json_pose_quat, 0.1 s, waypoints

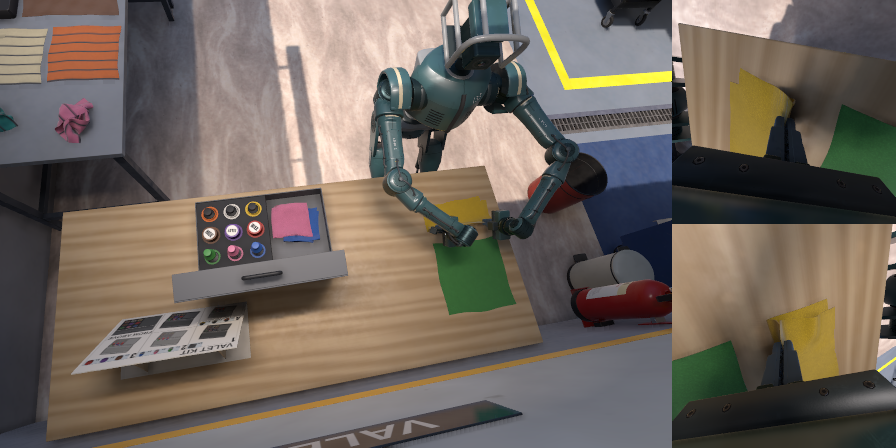R 474 -33 29, -42 0 -91, -91 0 42, 2. L 475 173 31, -42 0 -91, 91 0 -42, 2. Base. Camera 797 -637 1287, -30 14 -94, 16 98 10
{"right": {"position": [0.474, -0.033, 0.029], "rotation": [0.152, 0.691, -0.689, -0.154], "gripper": 0.002}, "left": {"position": [0.475, 0.173, 0.031], "rotation": [0.153, -0.690, -0.691, 0.152], "gripper": 0.002}, "base": [0.000, 0.000, 0.000]}

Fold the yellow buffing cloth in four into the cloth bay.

{"right": {"position": [0.474, -0.034, 0.029], "rotation": [0.150, 0.692, -0.689, -0.152], "gripper": 0.024}, "left": {"position": [0.475, 0.174, 0.031], "rotation": [0.151, -0.691, -0.691, 0.150], "gripper": 0.024}}
